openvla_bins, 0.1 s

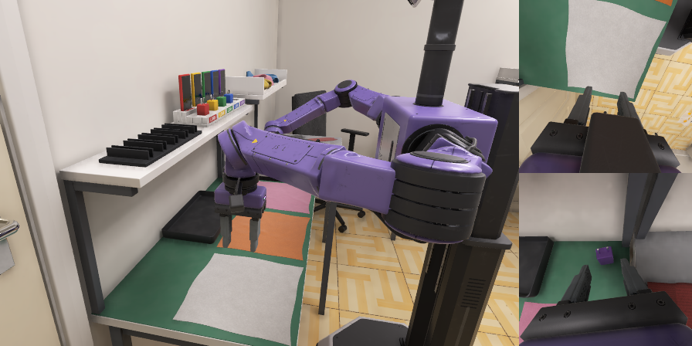R -90 -35 1372, -71 66 25, 0 -35 94, 54. L -40 144 670, -3 94 35, 98 10 -19, 48. Base. Camera 1254, 2 -94 -35

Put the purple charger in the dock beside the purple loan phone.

125 129 129 128 128 128 147 128 128 128 128 128 128 131 128 128 128
